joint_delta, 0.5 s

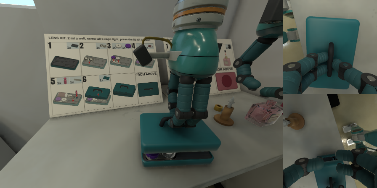R joints 46 69 -10 144 97 -115 -87, 287 -261 148, -3 1 -100, -95 29 4, 17, tips 0 -17 130, 12 16 131, -12 16 131. L joints 151 7 -121 97 -39 40 71, 325 -129 92, 0 1 -100, 98 -20 -1, 3, tips 0 11 145, 12 -9 147, -12 -10 146. Torso joints 446. Base. Head -14 26. Camera 194 -23 218, 87 -22 -44, -25 -97 0

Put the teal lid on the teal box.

R500500500500500500500501t500500500i500500500m500499500 L486483488494492482505497t500483491i500514494m500512495 E500499
